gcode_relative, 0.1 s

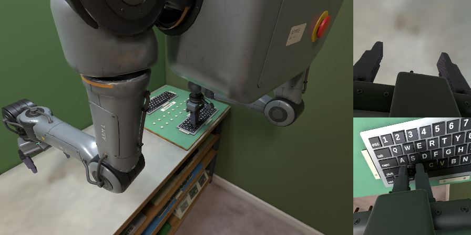R 317 -210 50, 0 0 -100, 22 -97 0, 15. L 433 409 104, 0 0 -100, 0 -100 0, 94. Base. Camera -187 342 606, 62 -53 -58, -65 -76 0

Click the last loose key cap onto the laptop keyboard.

T1 G91 G1 X-0.5 Y0.4 Z0.1 A0.0 B0.0 C0.1 S7.8
